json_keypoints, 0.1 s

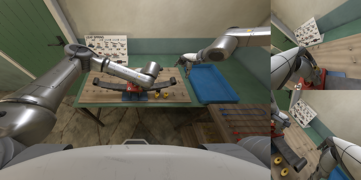R 570 -297 277, 0 0 -100, 94 34 0, 69, tips 9 -7 133, 16 109 135, 7 47 81, -11 43 71. L 585 -35 163, 3 2 -100, -82 -58 -4, 6, tips 17 -35 122, 19 -64 123, 7 -49 68, -11 -46 60. Base. Head 0 55. Camera 128 -3 690, 57 0 -82, 0 -100 0
{"right": {"points": [569.2, -296.7, 397.3, 528.0, -311.7, 277.1, 611.3, -281.4, 277.5], "thumb": [9.2, -6.8, 133.5], "index": [15.8, 109.0, 135.2], "middle": [7.1, 47.2, 80.5], "ring": [-10.6, 43.4, 71.1]}, "left": {"points": [581.3, -36.8, 282.6, 574.6, -42.1, 162.2, 595.7, -27.2, 163.2], "thumb": [17.1, -34.6, 121.8], "index": [18.8, -64.5, 123.2], "middle": [7.3, -48.9, 67.9], "ring": [-10.8, -46.3, 60.2]}, "base": [0.0, 0.0, 0.000], "head": [-0.001, 0.959]}

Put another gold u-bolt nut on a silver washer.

{"right": {"points": [569.1, -297.0, 397.2, 527.6, -312.0, 277.0, 611.6, -281.5, 277.4], "thumb": [9.4, -6.9, 133.5], "middle": [7.1, 47.2, 80.6], "ring": [-10.6, 43.0, 71.2]}, "left": {"points": [581.3, -36.8, 273.7, 577.2, -40.5, 153.4, 593.5, -28.9, 154.1], "thumb": [18.0, -44.1, 118.9], "index": [20.6, -55.5, 119.3], "middle": [7.3, -49.0, 68.0], "ring": [-10.8, -45.5, 60.9]}, "base": [-0.1, -0.1, 0.000]}
